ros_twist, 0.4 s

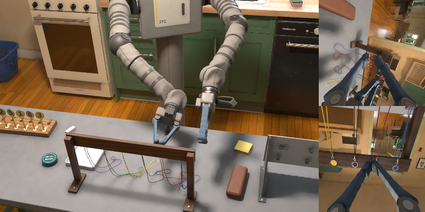R 869 -215 1021, 90 -42 -4, 40 88 -26, 1. L 871 -57 1012, 79 -37 -50, 45 -21 87, 20. Camera 1907 -356 1965, -79 12 -60, 18 98 -5

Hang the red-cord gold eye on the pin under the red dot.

right_twist: {linear: {x: 0.015, y: 0.014, z: 0.003}, angular: {x: 0.00, y: 0.00, z: 0.00}}
right_gripper: {position: 0.000}
left_twist: {linear: {x: 0.000, y: 0.000, z: 0.000}, angular: {x: 0.00, y: 0.00, z: 0.00}}
left_gripper: {position: 0.020}
